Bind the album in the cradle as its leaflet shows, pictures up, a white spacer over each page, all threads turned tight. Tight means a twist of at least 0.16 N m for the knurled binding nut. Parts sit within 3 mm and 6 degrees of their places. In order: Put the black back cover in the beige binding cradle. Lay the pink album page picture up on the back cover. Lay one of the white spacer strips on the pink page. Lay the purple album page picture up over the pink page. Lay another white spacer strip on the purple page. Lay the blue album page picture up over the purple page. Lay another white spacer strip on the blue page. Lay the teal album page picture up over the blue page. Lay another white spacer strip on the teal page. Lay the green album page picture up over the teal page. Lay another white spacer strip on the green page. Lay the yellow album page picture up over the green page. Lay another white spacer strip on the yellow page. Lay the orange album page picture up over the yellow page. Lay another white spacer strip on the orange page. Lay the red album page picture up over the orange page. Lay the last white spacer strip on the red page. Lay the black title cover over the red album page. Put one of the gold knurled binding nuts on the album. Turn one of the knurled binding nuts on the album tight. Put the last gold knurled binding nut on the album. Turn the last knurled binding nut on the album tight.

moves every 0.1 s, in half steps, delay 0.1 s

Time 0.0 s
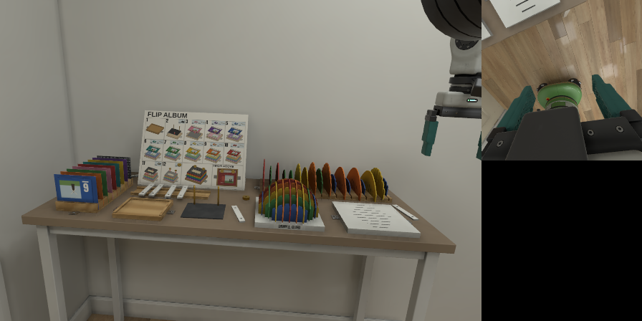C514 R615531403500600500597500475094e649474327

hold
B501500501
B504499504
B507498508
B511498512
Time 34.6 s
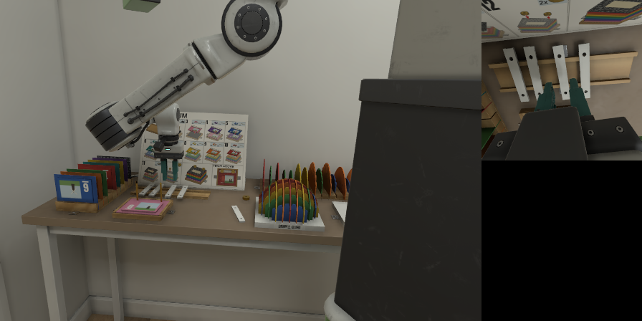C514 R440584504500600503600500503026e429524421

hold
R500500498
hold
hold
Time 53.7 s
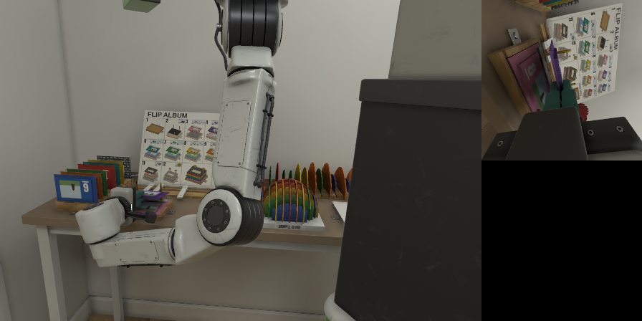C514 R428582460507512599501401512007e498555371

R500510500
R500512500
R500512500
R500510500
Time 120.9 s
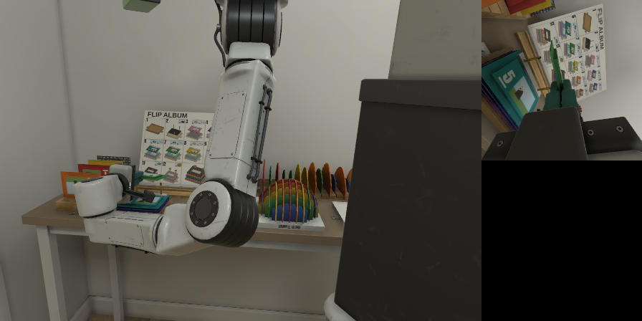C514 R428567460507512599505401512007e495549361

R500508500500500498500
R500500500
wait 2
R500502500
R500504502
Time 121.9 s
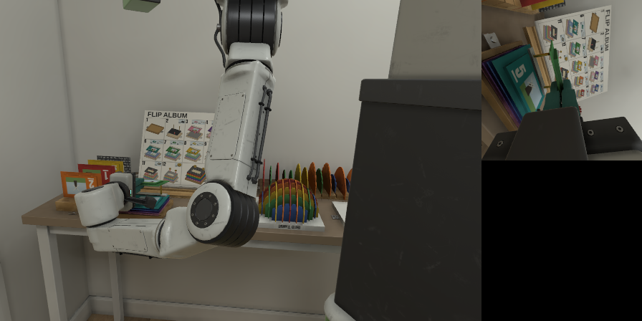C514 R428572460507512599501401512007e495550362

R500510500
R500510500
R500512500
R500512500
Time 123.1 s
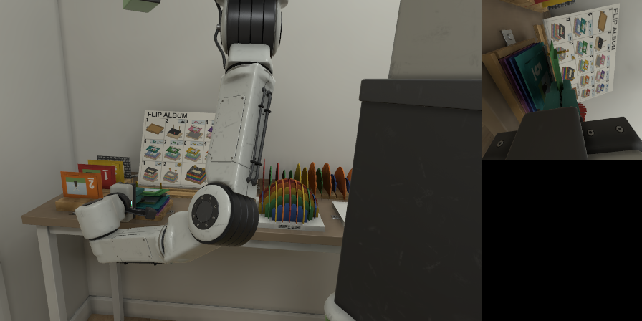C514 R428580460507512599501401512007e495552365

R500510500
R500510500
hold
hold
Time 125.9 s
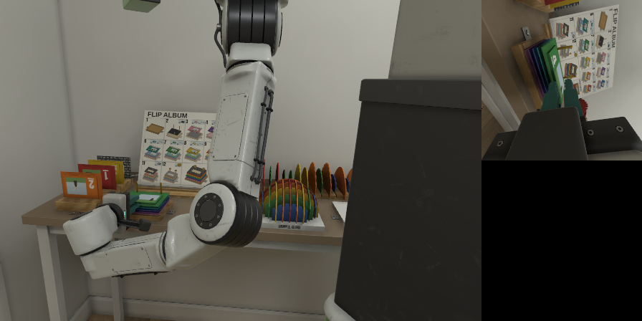C514 R427582450507513599501401512012e496550363

R500476516470500503500
R507478529459502508500e459452442
R525480541452508522500e439438437
R544482545448516538500e419426440
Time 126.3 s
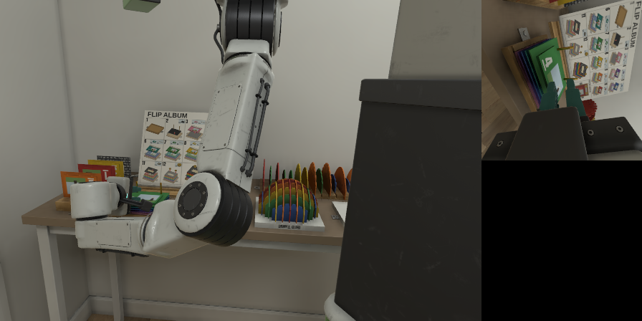C514 R428578454507536593505407536022e492544354

R567486545447524544500e402420452
R582490540449530545500e391426477
R599496533451536543500e397448507
R610500526450540541500e407480540
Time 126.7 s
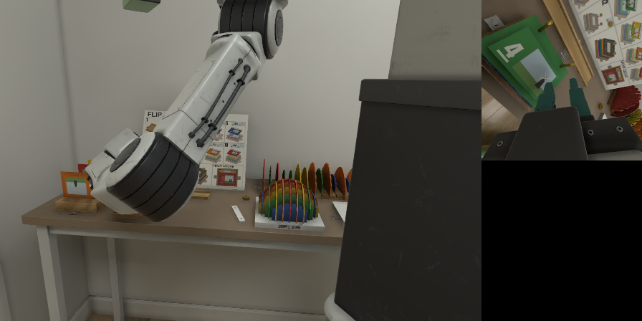C514 R443575464506569572541433562026e473529345

R616504519453542536500
R619506514454542532500
R622510509457542527500
R625516504458544523500
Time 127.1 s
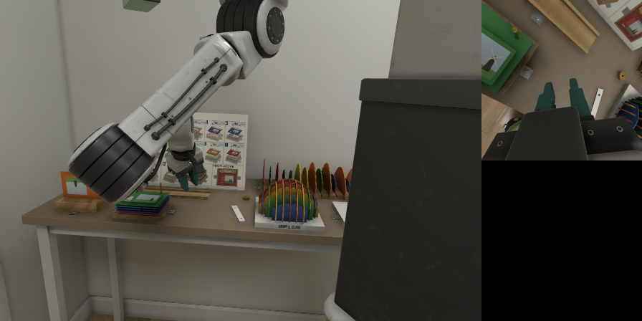C514 R467576468503590544572468561026e454528357

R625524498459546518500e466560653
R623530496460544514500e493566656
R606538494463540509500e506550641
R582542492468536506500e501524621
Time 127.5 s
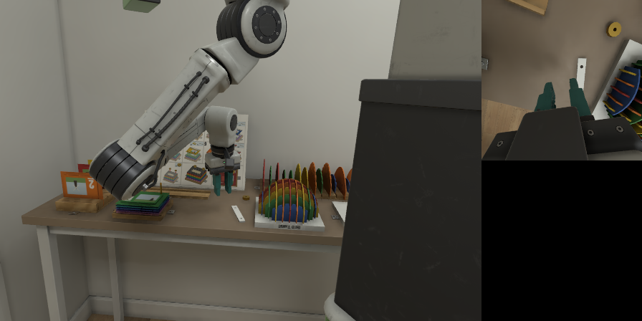C514 R492582468501599516591492540026e446539387

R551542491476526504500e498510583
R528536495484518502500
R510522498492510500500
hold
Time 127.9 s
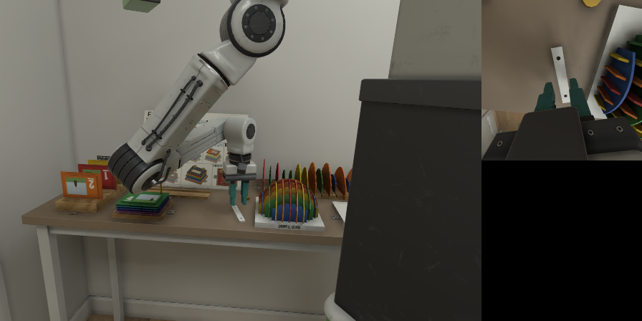C514 R502590466500600501597500524026e446543405

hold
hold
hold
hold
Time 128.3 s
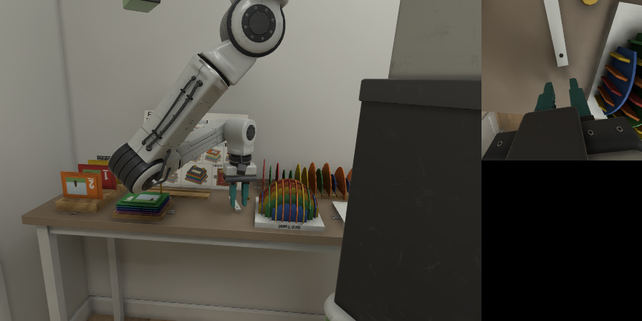C514 R502590466500600500597500524026e446543406

R498488507e490492517
R496476516e477480539
R490482542e470472563
R486494567e482480570
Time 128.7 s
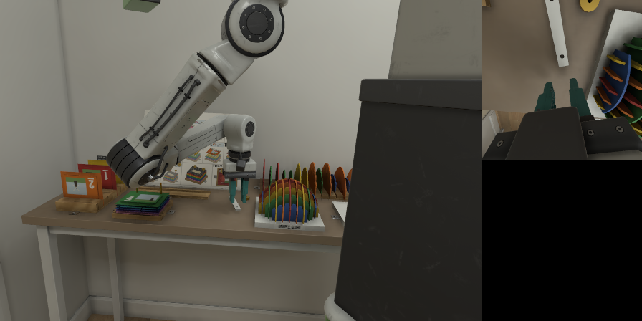C514 R502588468500600500597500524026e444541409

R487502581e495488573
R493502578500500500500e496482575
R498510558e497484554
R500520533e502494526
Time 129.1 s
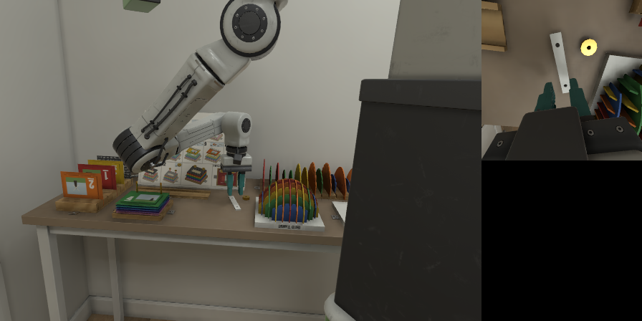C514 R499587483500600500597500524026e441537424

R499516513
hold
R500500500
hold
hold
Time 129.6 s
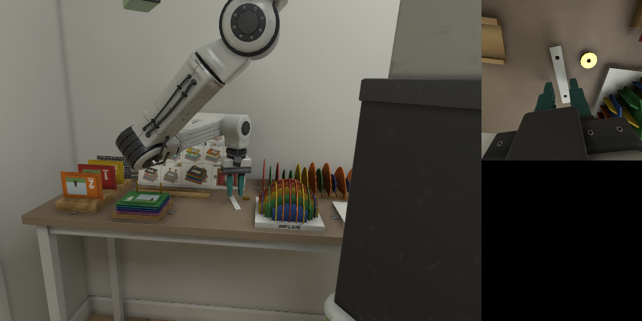C514 R499590487500600500597500524026e441537428

hold
R500520502
R500540502
R500538502
R500524500
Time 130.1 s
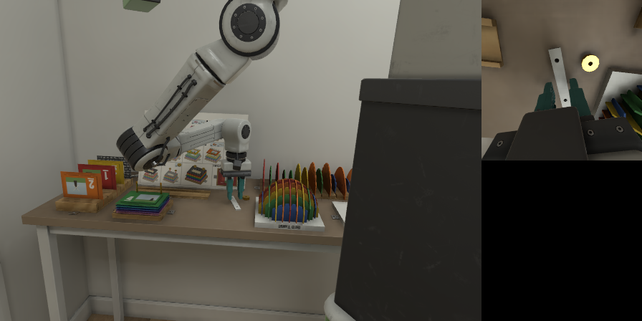C514 R499594488500600500597500524026e442538427

R500512500
R500504500
hold
R500498500500500500484
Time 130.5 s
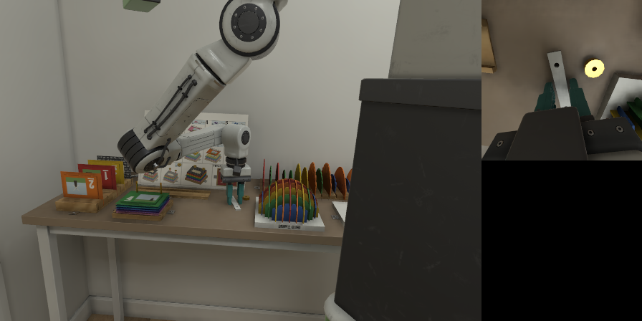C514 R499598488500600500597500524026e443538427

hold
hold
hold
hold
hold
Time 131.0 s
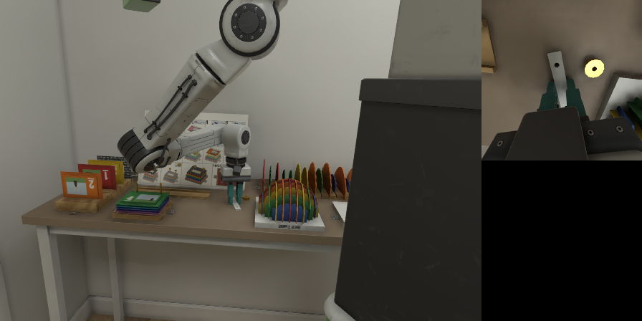C514 R499598488500600500597500524017e443538427

hold
R500500500500500500493
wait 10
R502494500
R502486500
R500476500
R498468500500502500500
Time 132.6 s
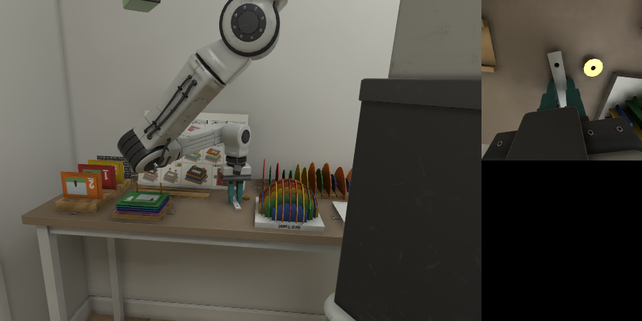C514 R499597488500600500597500524017e443538427

R492462500500512500500
R483460496500526500500
R457456494500544500500
R432456490500560500500
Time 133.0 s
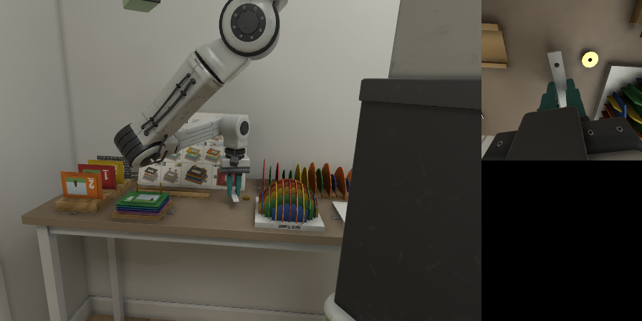C514 R497589488500600500599500515017e439535428

R402458487498572500500
R385460485498578500500
R376462483500580500500
R376466481500582500500
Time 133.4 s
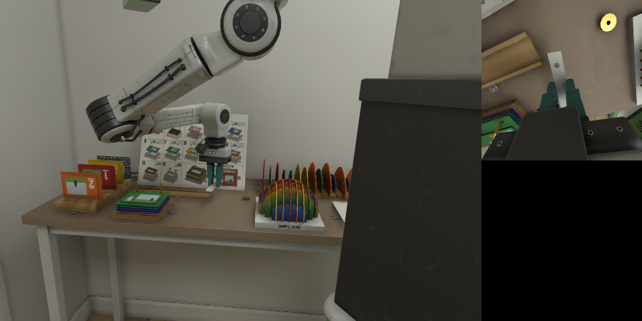C514 R479580485500600500594500466017e425517422

R376470481500582500500
R374470482500582500500
R376474481500584500500
R382480482500586500500
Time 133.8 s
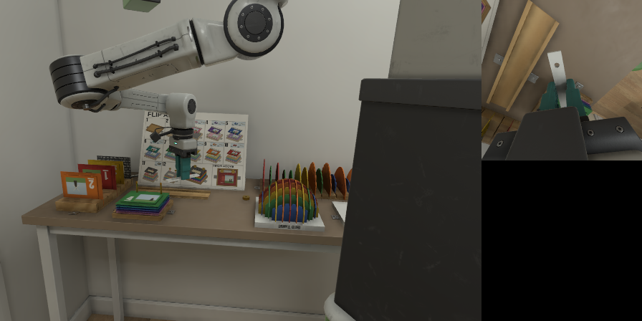C514 R453574481500600500560500420017e416498409

R404492485500578500500
R427504487500566500500
R457518492500548502500e498488492
R476524496500534502500
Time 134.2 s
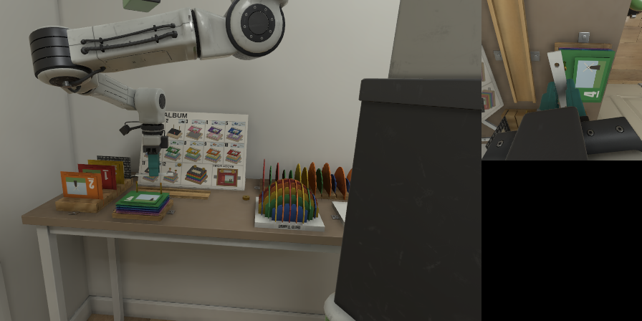C514 R432572478500600500509500400017e414488401

R492516500500518500500
R498506500500506500500
hold
hold
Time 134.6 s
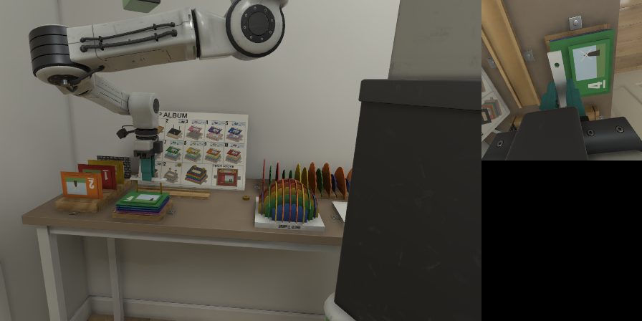C514 R429575477500600500493500400017e414488401

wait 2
R500502500
R500506500
R502510500
R502512500
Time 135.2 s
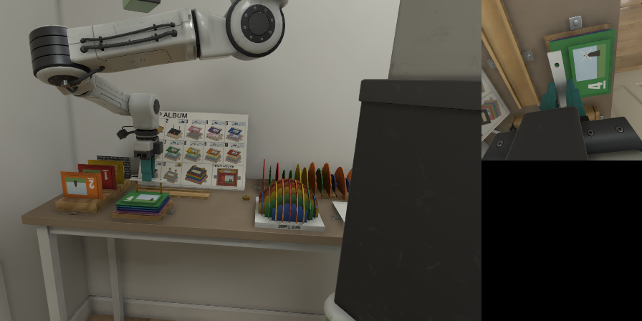C514 R429576477500600500493500400017e414489401

R500512500
R500512500
R500510500
R500510500
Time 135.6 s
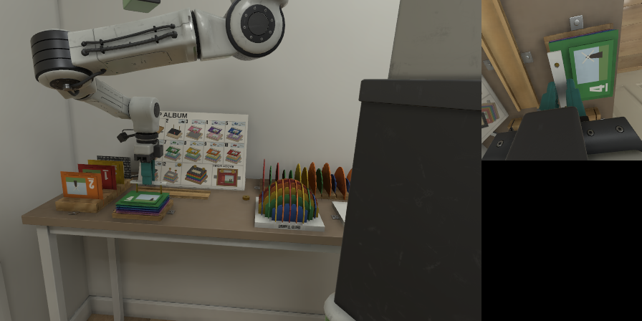C514 R429578477500600500493500400017e414490402

R500512500
R502512500
R500512500
R500510500
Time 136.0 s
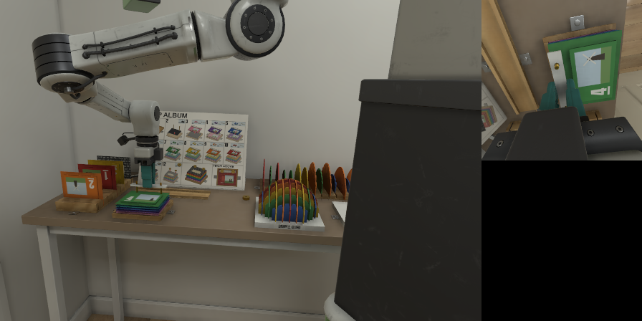C514 R429581477500600500493500400017e414492402

R500510500
R502510500
R500512500
R500512500
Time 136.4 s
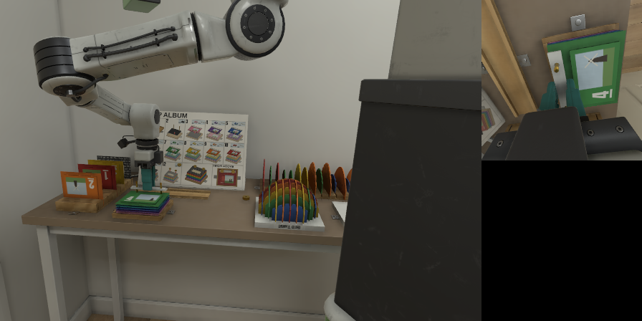C514 R429583477500600500493500400017e415493402

R500510500
hold
hold
hold
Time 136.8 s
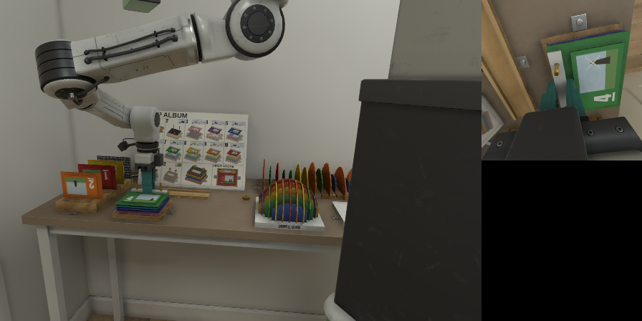C514 R429585477500600500493500400017e415495402

R500500500500500500510
R500500500500500500509
hold
hold
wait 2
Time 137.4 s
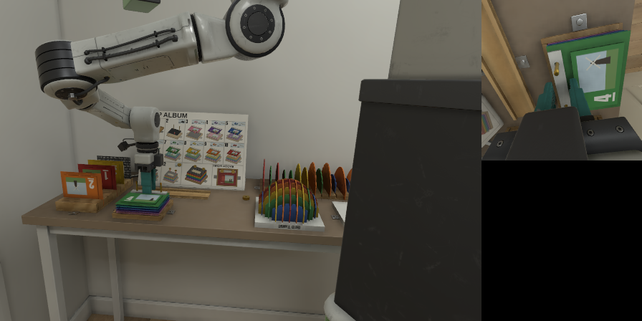C514 R429585477500600500493500400026e415495402

R502496500
R502488500
R500478500
R500468500
R500460500
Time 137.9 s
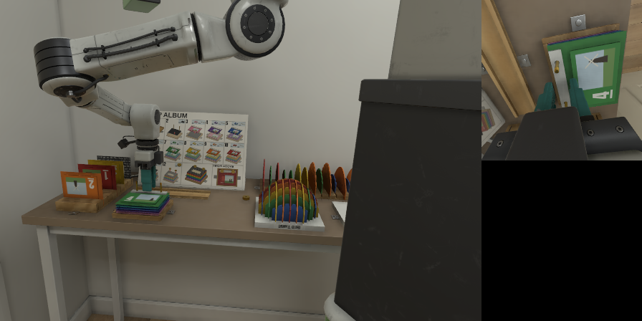C514 R429582477500600500493500400026e415494402

R500456500e493466498
R500464498e495472497
R500478500
hold
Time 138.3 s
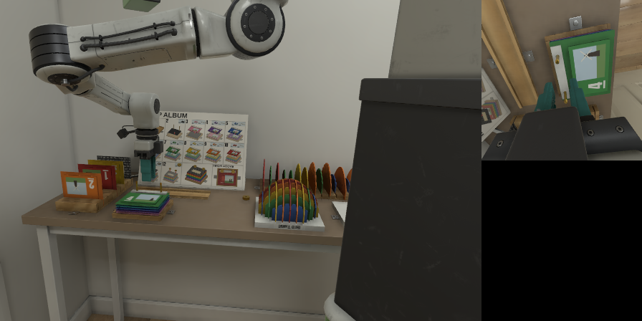C514 R429575477500600500493500400026e414488401

hold
hold
R498486500500500500490
R491470504
R471458515e497484503
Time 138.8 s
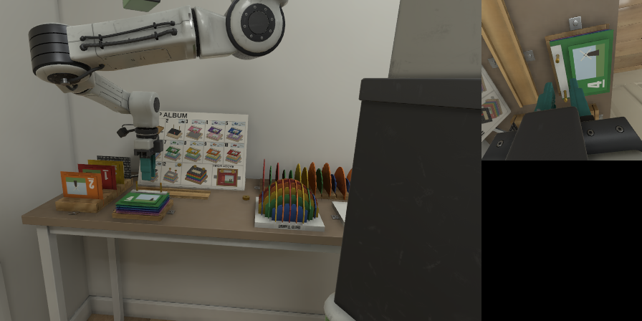C514 R429573477500600500493500400026e413487401

R449458527e499502506
R424466542e500510525
R408476552498500500500e497498546
R399482560498500500500
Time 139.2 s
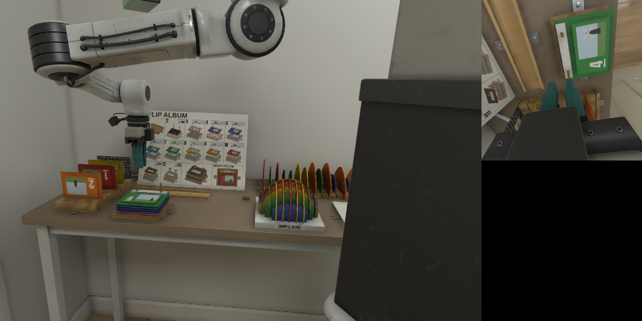C514 R419565483500600500493500400016e413486403

R398484564
R399484566
R403486567498500500500
R414488562
